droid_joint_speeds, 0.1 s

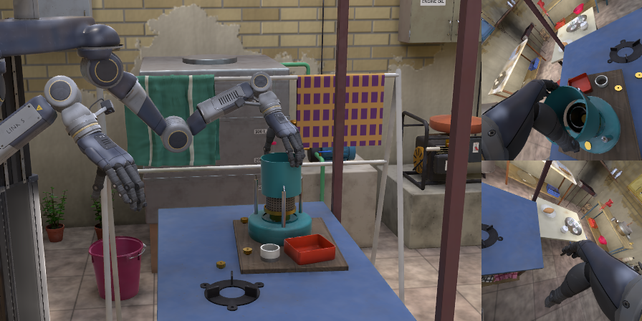R joints 54 57 -66 120 40 -98 40, 463 -203 331, 0 0 -100, 100 0 0, 96, tips 15 -12 123, 21 106 124, 4 106 125, -13 107 122, -28 104 102. L joints 55 49 -15 66 46 -96 -57, 505 493 255, 0 0 -100, -90 44 0, 96, tips 15 19 120, 22 -112 121, 4 -111 123, -13 -106 121, -28 -102 103. Torso joints 714. Base. Camera 1268 -1162 735, -46 85 -26, 88 48 -1

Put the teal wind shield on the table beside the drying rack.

[0.00, 0.00, 0.00, 0.00, 0.00, 0.00, 0.00, 0.00, 0.000, 0.000, 0.000, 0.000, 0.000, 0.000, 0.000, 0.000, 0.000, 0.000, 0.000, 0.000, 0.000, 0.000, 0.000, 0.06, 0.29, 0.15, 0.27, 0.12, -0.50, 0.37, 0.00, -0.014, 0.012, -0.002, 0.000, 0.000, 0.000, 0.000, 0.000, 0.000, 0.012, 0.011, 0.009, 0.000, 0.000, 0.000, 0.000, 0.000, 0.000, 0.00]
